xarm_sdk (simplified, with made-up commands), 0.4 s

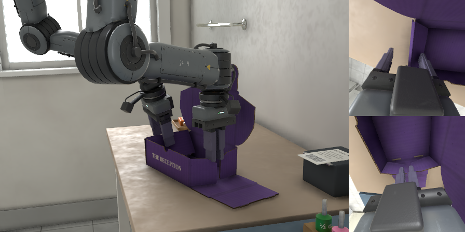R 318 -179 872, 0 0 -100, 99 -12 0, 13. L 350 52 871, 28 7 -96, -25 -96 -15, 70. Base. Camera -390 -854 1182, 64 74 -21, 75 -66 -3
right.set_servo_cartesian([318.2, -178.9, 872.2, 179.9, 0.1, 83.3])
right.set_gripper_position(118)
left.set_servo_cartesian([349.5, 51.7, 870.8, -171.2, -14.4, -17.1])
left.set_gripper_position(637)
base.move(0.0, 0.0, 0.0)

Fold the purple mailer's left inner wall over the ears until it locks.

right.set_servo_cartesian([314.1, -177.0, 865.1, 180.2, -0.3, 83.3])
right.set_gripper_position(133)
left.set_servo_cartesian([350.1, 47.8, 874.4, -165.1, -15.2, -25.7])
left.set_gripper_position(636)
base.move(0.0, -0.1, 0.0)
